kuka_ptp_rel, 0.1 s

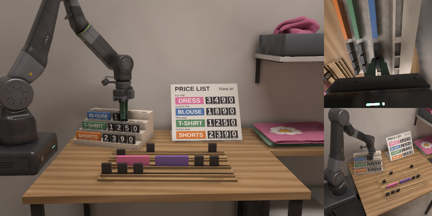R joints -36 35 101 0 44 -126, 440 193 909, 0 0 -100, 31 95 0, 12. Torso joints 465. Base. Camera 572 -1167 1225, 2 98 -20, 100 -3 -1

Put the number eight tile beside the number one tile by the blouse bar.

GRIP(23.7)
